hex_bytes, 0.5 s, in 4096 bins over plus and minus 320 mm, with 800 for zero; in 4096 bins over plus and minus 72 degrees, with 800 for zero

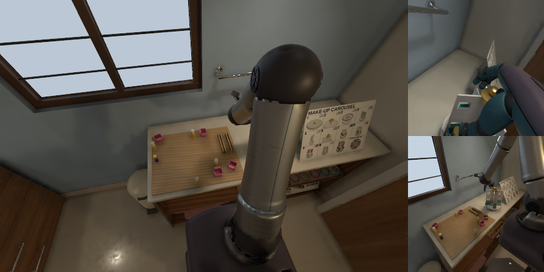R 274 574 564, 23 88 42, 91 -35 22, 72, tips 15 3 124, 24 91 125, 7 90 125, -10 41 66, -21 39 60. Base. Head -11 52. Camera 852, 0 79 61, 100 0 0

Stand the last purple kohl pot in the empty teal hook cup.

7A38917E09C87D846B417800800800800800800800800800800800800800800800800800800800800
